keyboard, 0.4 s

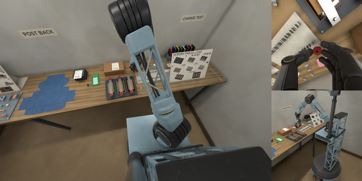R 11 725 721, 6 99 10, -87 0 50, 26, tips 0 -24 175, 30 21 177, 0 25 178, -30 19 177. Base. Camera 805, 0 85 53, 100 0 0

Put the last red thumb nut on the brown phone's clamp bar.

> a77 s55 q2 x15
